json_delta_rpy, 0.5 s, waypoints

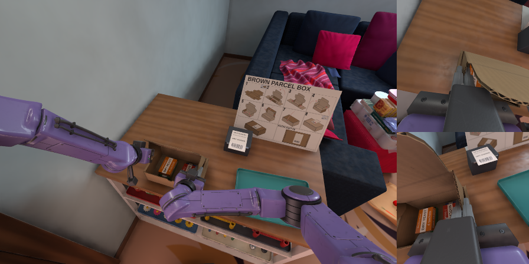R 479 -18 912, 79 -34 -51, -42 -91 -5, 6. L 555 174 938, 61 -20 -77, -28 -96 4, 6. Base. Head -2 48. Camera 128 -3 1529, 67 -3 -75, -4 -100 0

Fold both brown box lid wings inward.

{"right": {"position": {"x": -5.4, "y": 0.6, "z": -11.7}, "rotation": {"roll": -3.9, "pitch": -6.5, "yaw": 1.3}, "grip": 0.00}, "left": {"position": {"x": -7.3, "y": 3.4, "z": -11.2}, "rotation": {"roll": -1.9, "pitch": -6.7, "yaw": -1.6}, "grip": 0.00}, "head": {"pan": -0.1, "tilt": 0.0}}
